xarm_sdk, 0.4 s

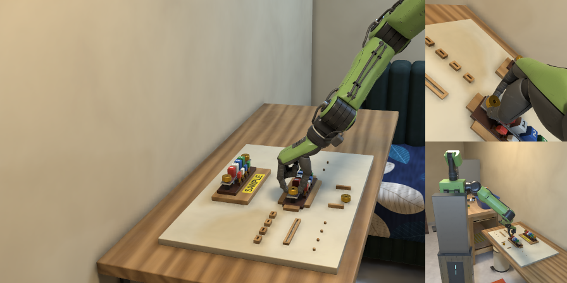R 276 -494 889, 1 -2 -100, 62 -79 2, 9, tips 14 29 124, 15 63 125, 7 44 64, -10 42 57. Base. Camera 1256 349 1491, -61 -71 -34, -75 66 -5
arm.set_servo_cartesian([275.6, -494.2, 888.6, 178.9, 0.4, 38.0])
arm.set_gripper_position(79)
arm.move_thumb(14.1, 29.1, 124.2)
arm.move_index(15.3, 62.6, 125.2)
arm.move_middle(6.6, 43.6, 64.1)
arm.move_ring(-9.9, 41.6, 57.2)
base.move(0.0, 0.0, 0.0)

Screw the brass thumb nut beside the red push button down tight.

arm.set_servo_cartesian([276.1, -494.3, 889.5, 178.3, 0.5, -5.1])
arm.set_gripper_position(0)
arm.move_thumb(17.4, 43.5, 120.0)
arm.move_index(17.1, 49.9, 121.4)
arm.move_middle(6.6, 44.4, 62.9)
arm.move_ring(-9.9, 42.1, 56.3)
